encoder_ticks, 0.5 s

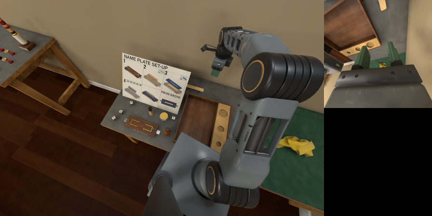R joints -23 35 83 -7 64 -63, 544 187 272, 2 -11 -99, 100 0 2, 46. Torso joints 585. Base. Head 31 65. Camera -8 198 791, 36 22 -90, 52 -86 0
1781,2448,2990,1967,2775,1329,46,585,0,0,2048,2403,2785

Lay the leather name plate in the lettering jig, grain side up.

1725,2660,2863,1948,2697,1307,46,585,0,0,2048,2402,2785
